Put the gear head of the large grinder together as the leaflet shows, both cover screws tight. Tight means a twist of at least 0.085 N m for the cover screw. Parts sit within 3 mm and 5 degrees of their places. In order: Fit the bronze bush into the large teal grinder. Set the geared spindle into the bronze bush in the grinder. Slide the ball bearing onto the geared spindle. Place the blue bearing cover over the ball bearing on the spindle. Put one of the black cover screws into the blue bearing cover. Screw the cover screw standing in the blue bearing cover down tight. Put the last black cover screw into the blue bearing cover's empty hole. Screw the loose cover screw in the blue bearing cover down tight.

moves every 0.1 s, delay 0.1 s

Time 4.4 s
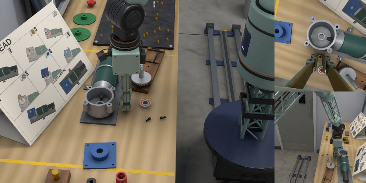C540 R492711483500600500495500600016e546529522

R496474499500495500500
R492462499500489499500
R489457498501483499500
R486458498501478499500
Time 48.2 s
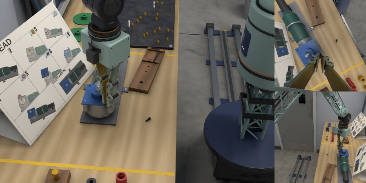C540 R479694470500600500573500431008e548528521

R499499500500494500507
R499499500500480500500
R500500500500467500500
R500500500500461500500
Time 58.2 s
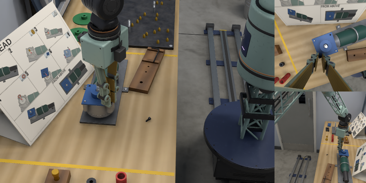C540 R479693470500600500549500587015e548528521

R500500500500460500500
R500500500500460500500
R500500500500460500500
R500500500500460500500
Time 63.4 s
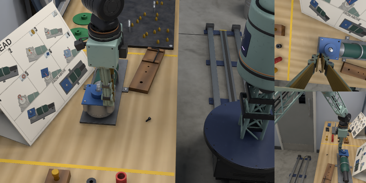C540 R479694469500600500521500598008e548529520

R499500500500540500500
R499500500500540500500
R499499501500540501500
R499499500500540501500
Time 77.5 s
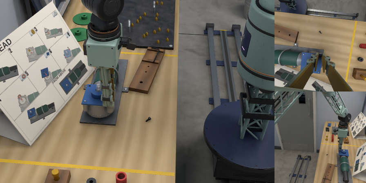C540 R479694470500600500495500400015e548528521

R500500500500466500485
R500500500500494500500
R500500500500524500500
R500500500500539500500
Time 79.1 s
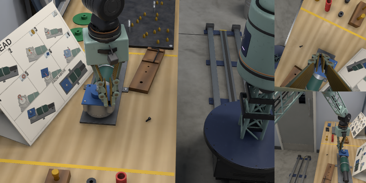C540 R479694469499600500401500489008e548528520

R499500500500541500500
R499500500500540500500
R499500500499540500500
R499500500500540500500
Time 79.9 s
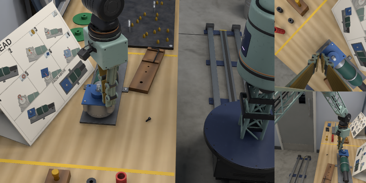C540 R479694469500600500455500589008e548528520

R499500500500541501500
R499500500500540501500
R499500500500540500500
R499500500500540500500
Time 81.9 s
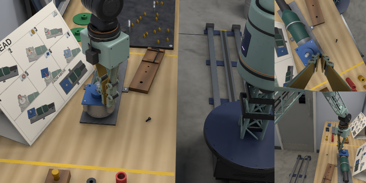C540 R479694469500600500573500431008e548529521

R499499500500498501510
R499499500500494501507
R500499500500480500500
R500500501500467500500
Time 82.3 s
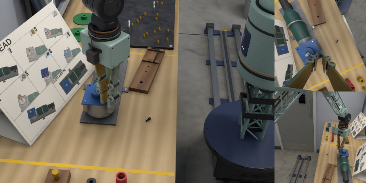C540 R479694469500600500577500437017e548528521

R500501500500460500500
R500500500500459500500
R500500500500460500500
R501500500500460500500
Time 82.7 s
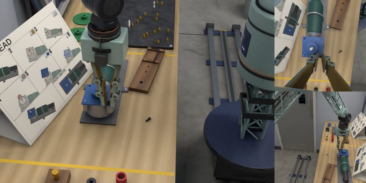C540 R479694470500600500600500498015e548528521

R500500500500460500500
R500500500501460500500
R500500500501460500500
R500501500500460500500
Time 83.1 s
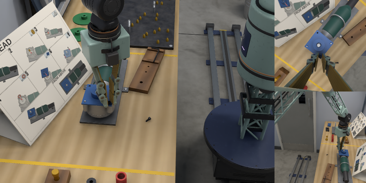C540 R479694470500600500588500548015e548528521

R500500500500460500500
R500500500500460500500
R500500500500460500500
R500500501500460500500
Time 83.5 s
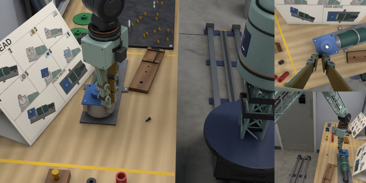C540 R479694469500600500544500590015e548528521

R500500500500460499500
R500500500500460499500
R500500500500460500500
R500500500500460500500
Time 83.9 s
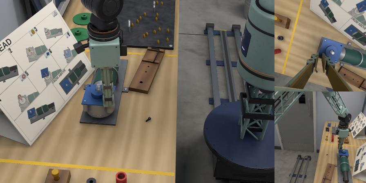C540 R479694470500600500486500599015e548528521

R500500500500460500500
R500501500500460500500
R500500500500461500500
R500501499500460500500
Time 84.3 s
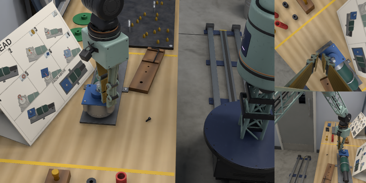C540 R479694470500600500432500573015e548528521

R500500500500460500500
R500500500500460500500
R500500500500460500500
R500500500500460500500
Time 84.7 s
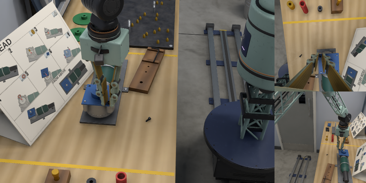C540 R479694470500600500402500522015e548528521

R500500500500460500500
R500500500500460500500
R500500500500460500500
R500500500500460500500
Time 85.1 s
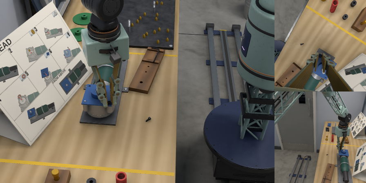C540 R479694470500600500407500463015e548529521

R500500500500460500500
R500500500500460500500
R500500500500460500500
R500500500500460500500
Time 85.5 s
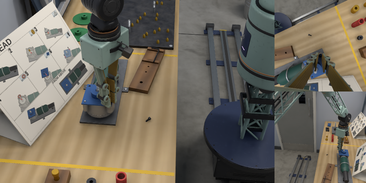C540 R479694470500600500445500416015e548529521

R500500500500460500500
R500500500500460500500
R500500500500460500500
R500500500500461500500
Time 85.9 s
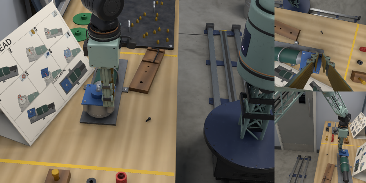C540 R479694470500600500502500400015e548529520

R500500500500466500484
R500500500500493500500
R500500500499524500500
R499500500500539500500
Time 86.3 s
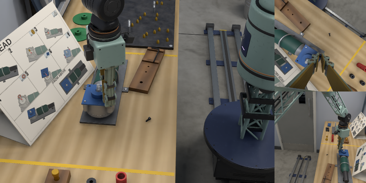C540 R479694469500600500529500404009e548528520

R499500500500541500500
R499500500500541500500
R499500500500542500500
R499500500500541500500
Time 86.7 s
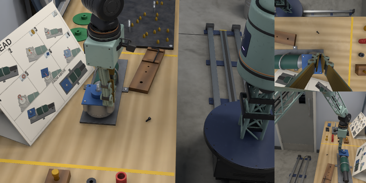C540 R479694469500600500469500405008e548529521

R499500500500540500500
R499500500500540500500
R499500500500541500500
R499500500500541501500
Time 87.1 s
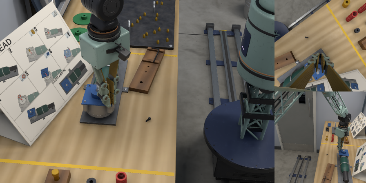C540 R479694469500600500420500440008e548529521

R499500500500540501500
R499500500500540500500
R499500500500541500500
R499500500500541500500
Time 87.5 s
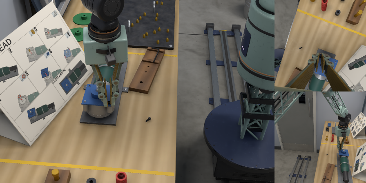C540 R479694469500600500400500496008e548529520

R499500500500540500500
R499500500500540500500
R499500500500540500500
R499500500500540500500
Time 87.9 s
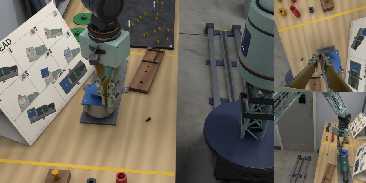C540 R479694469500600500416500554008e548529520

R499500500500540500500
R499500500500541500500
R499500500500541500500
R499500500500541500500
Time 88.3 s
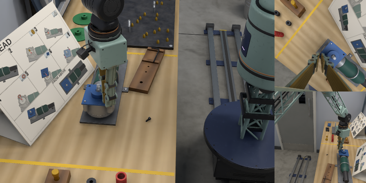C540 R479694469500600500462500592008e548529521

R499500500500541500500
R499500500500540500500
R499500500500540500500
R499500500500540500500
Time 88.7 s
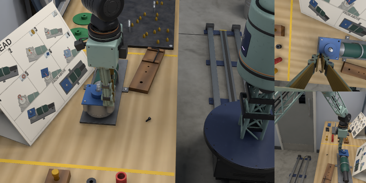C540 R479694469500600500521500598008e548529520

R499500500500541500500
R499500500500541500500
R499500500500540500500
R499500501500540500500
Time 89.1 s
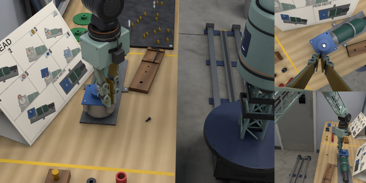C540 R479694469500600500573500568008e548529520

R499500500500540500500
R499500500500541500500
R499500500500541500500
R499500500500540500500
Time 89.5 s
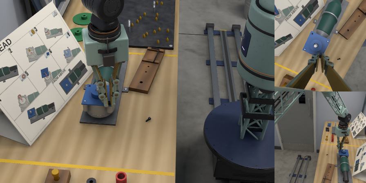C540 R479694469500600500599500514008e548529521

R499500500500540500500
R499500500500540500500
R499500500500540500500
R499500500500538500500
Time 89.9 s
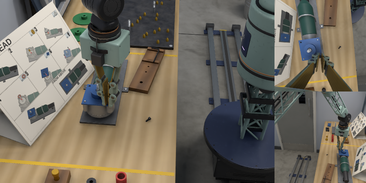C540 R479694469500600500590500455008e548529521

R499500500500524500500
hold
R499500500500501500500
hold
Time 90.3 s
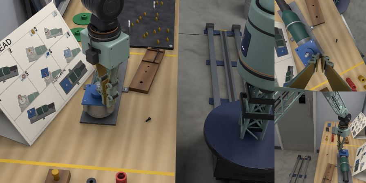C540 R479694469500600500573500431008e548529521

hold
R500500500500500500500
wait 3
R500500500500498500510
R499500500500493501507
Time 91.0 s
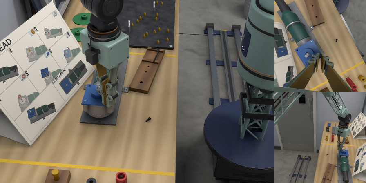C540 R479694469501600500572500431008e548529521

R499500500500480501500
R499500500500466500500
R499500500500460500500
R499500500500458500500
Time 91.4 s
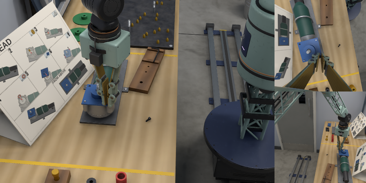C540 R479694469500600500592500461008e548529520

R500500500500458500500
R500500500500459500500
R500500500500459500500
R500501501500459500500
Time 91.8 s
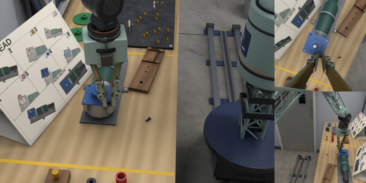C540 R479694469500600500598500521015e548529521

R500501500500459500500
R501501500500459500500
R500501500500459500500
R500501500500460500500
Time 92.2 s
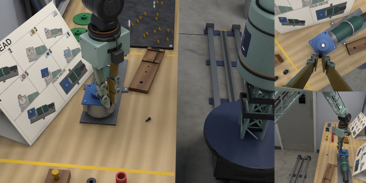C540 R479694469500600500567500574015e548528521

R499501500500460500500
R500501500500459500500
R500501500500459500500
R500501500500459500500
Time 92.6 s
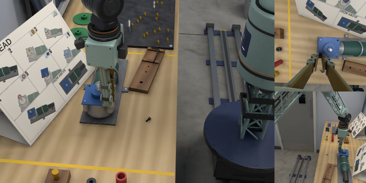C540 R479694470500600500512500599015e548528521

R500501500500459500500
R500501500500460500500
R500501500500460500500
R499501500500459500500
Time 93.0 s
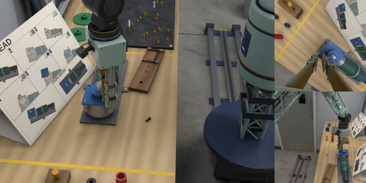C540 R479694470500600500453500589015e548528521

R499501500500459500500
R500501500500459500500
R500501500500460500485
R500501499500480500500
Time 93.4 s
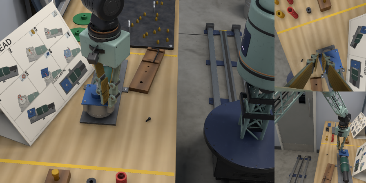C540 R479694470500600500411500545015e548528521

R500501499500513500500
R500500500500535500500
R499500500500541500500
R499500500500541500500
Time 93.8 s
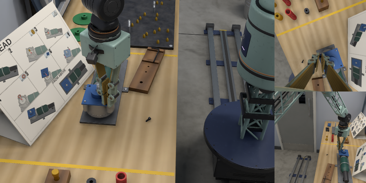C540 R479694469500600500422500562008e548529520

R500500500500541500500
R500500500500541500500
R499500500500541500500
R499500500500535500500
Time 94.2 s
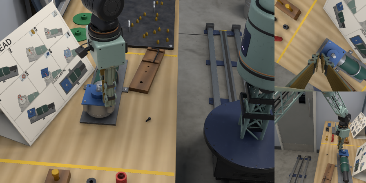C540 R479694469500600500472500596008e548528521

R499500500500520500500
hold
hold
R500500500500517500500
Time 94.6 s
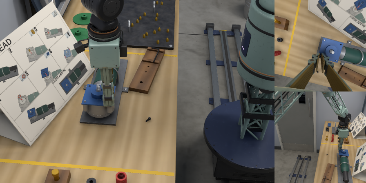C540 R479694469500600500497500600008e548529520

R500500500500534500500
R499500500500540500500
R499500500500540500500
R499500500500541500500
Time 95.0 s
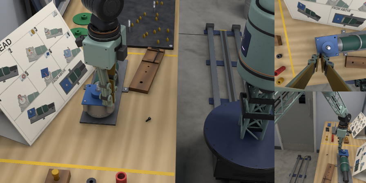C540 R479694469500600500550500587008e548529521

R500500500500541500500
R500500500500541500500
R499500500500541500500
R499500500500541500500
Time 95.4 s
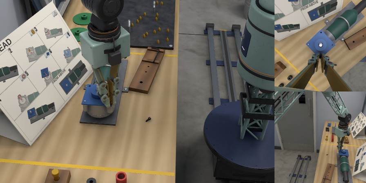C540 R479694469500600500588500548008e548529521

R499500500500541500500
R500500500500541500500
R500500500500538501500
R499500500500524501500
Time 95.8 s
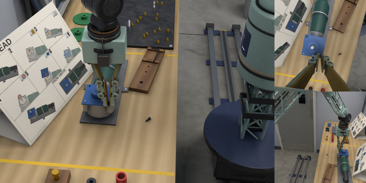C540 R479694470500600500599500489007e548529521

hold
R499500500
hold
R499500500500503500500
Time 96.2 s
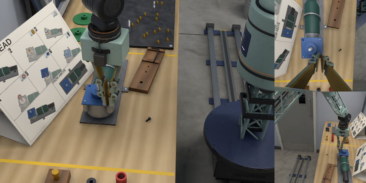C540 R479694470500600500597500475007e548528521

R499500500500517500500
R499500500500532500500
R499500500500534500500
R499500500500520500500
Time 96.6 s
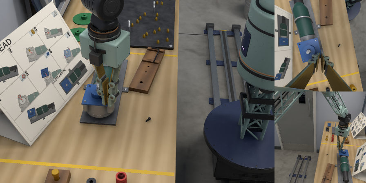C540 R479694469500600500585500447008e548529521

hold
hold
R499500500500500501510
R499500500500500501507
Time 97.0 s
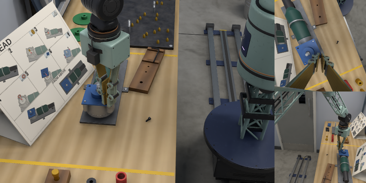C540 R479694469500600500578500438008e548529521

hold
hold
hold
hold
hold
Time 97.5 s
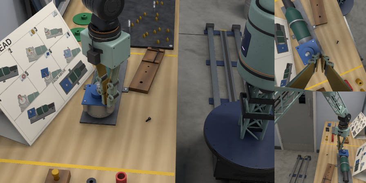C540 R479694469500600500578500438012e548528521

hold
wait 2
R501499500
R503496500
R508491501500498500500
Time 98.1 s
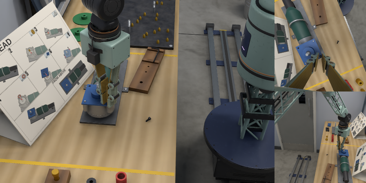C540 R479694470500600500578500438015e548528521

R515487501500497500507
R525487501500496500500
R533492501500495499500
R538501502500494499500
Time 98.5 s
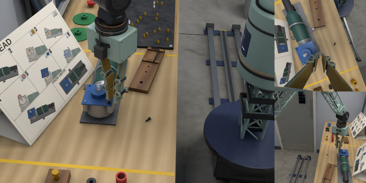C540 R485689470499600500581500441022e553523522

R540509502501494499500
R539518502501494499500
R535524501501494499500
R527530502500495499500
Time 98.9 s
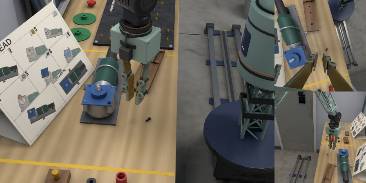C540 R502692471499600500586501448022e561518520

R521531501500496499500
R513527501
R506521500
R502512500
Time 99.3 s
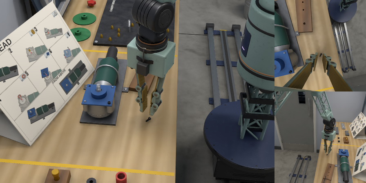C540 R511705471499600500588501453022e560522515

R501506500
hold
hold
hold
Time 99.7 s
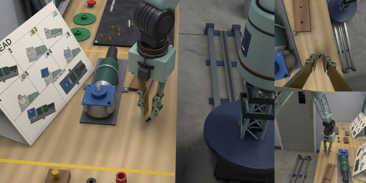C540 R512709471499600500588501453022e559524513

hold
R499501500
R500503500
R500506500
R501508499
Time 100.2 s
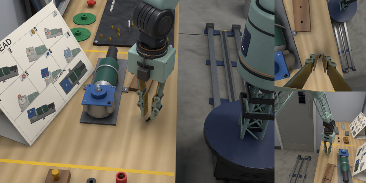C540 R511709471500600500588500453022e558525513

R500510499
R500509500
R500506500
R500502500
